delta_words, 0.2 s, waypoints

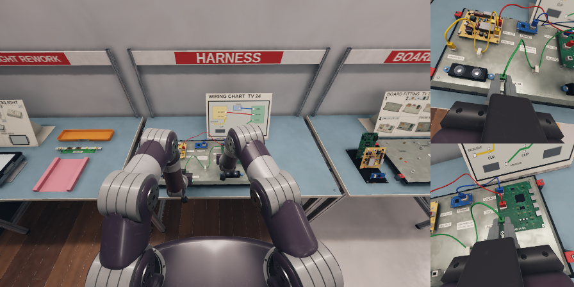R 52 790 588, -1 70 72, 100 1 0, 12. L -156 804 482, -1 70 72, 100 0 1, 12. Base. Camera 906, 0 76 65, 100 0 0

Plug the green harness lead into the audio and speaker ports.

R down 6 near 1 tipaway 0 close 12 L down 6 tipaway 0 close 12 B500500500
